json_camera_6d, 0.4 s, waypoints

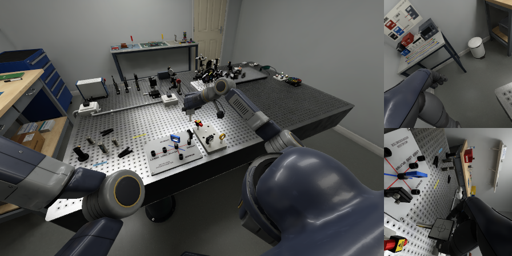R -11 -97 728, -16 15 98, -97 17 -19, 28, tips 15 16 124, 14 73 125, 7 45 63, -10 43 56, -22 42 51. L -438 151 241, 2 69 72, 86 -37 33, 96, tips 15 12 123, 21 -106 124, 4 -106 125, -13 -107 122, -28 -104 102. Base. Head -36 42. Camera 607, 0 -74 -67
{"right": {"position": [-0.011, -0.097, 0.728], "rotation": [0.197, 0.974, -0.113, -0.967, 0.174, -0.186], "gripper": 0.028, "thumb": [0.015, 0.016, 0.124], "index": [0.014, 0.073, 0.125], "middle": [0.007, 0.045, 0.063], "ring": [-0.010, 0.043, 0.056], "little": [-0.022, 0.042, 0.051]}, "left": {"position": [-0.438, 0.151, 0.241], "rotation": [-0.502, -0.618, 0.606, 0.865, -0.374, 0.335], "gripper": 0.096, "thumb": [0.015, 0.012, 0.123], "index": [0.021, -0.106, 0.124], "middle": [0.004, -0.106, 0.125], "ring": [-0.013, -0.107, 0.122], "little": [-0.028, -0.104, 0.102]}, "base": [0.000, 0.000, 0.000], "head": [-0.636, 0.732]}

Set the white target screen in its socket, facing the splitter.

{"right": {"position": [-0.100, -0.049, 0.719], "rotation": [0.296, 0.951, -0.090, -0.921, 0.259, -0.291], "gripper": 0.013, "thumb": [0.016, 0.033, 0.121], "index": [0.018, 0.055, 0.121], "middle": [0.007, 0.045, 0.062], "ring": [-0.010, 0.043, 0.056], "little": [-0.021, 0.041, 0.051]}, "left": {"position": [-0.438, 0.151, 0.241], "rotation": [-0.502, -0.619, 0.605, 0.865, -0.375, 0.334], "gripper": 0.096, "thumb": [0.015, 0.012, 0.123], "index": [0.021, -0.106, 0.124], "middle": [0.004, -0.106, 0.125], "ring": [-0.013, -0.107, 0.122], "little": [-0.028, -0.104, 0.102]}, "base": [0.000, 0.000, 0.000], "head": [-0.636, 0.732]}
